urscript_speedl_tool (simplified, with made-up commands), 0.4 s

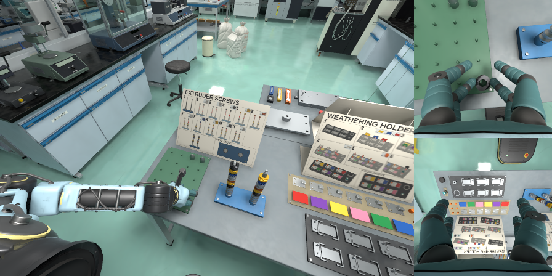R 502 254 72, 0 100 0, -95 0 32, 112, tips 19 -66 131, 19 66 131, -19 66 131, -19 -66 131. L -84 621 304, 22 85 48, 91 0 -42, 36, tips 19 26 131, 19 -26 131, -19 -20 133, -19 21 133. Base. Head 19 46. Camera 687, 0 72 70, 100 0 0

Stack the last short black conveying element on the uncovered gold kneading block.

right: speedl(in_tool([0.000, 0.000, 0.000, 0.00, 0.00, 0.00]), a=5)
right: rq_move(0)
right: set_thumb([0.000, 0.000, 0.000])
right: set_index([0.000, 0.000, 0.000])
right: set_middle([0.000, 0.000, 0.000])
right: set_ring([0.000, 0.000, 0.000])
left: speedl(in_tool([0.143, 0.169, -0.146, -0.34, 0.00, 0.55]), a=5)
left: rq_move(171)
left: set_thumb([0.000, 0.000, 0.000])
left: set_index([0.000, 0.000, 0.000])
left: set_middle([0.000, 0.000, 0.000])
left: set_ring([0.000, 0.000, 0.000])
set_base([0.000, 0.000, 0.000])
set_head([0.00, 0.00])
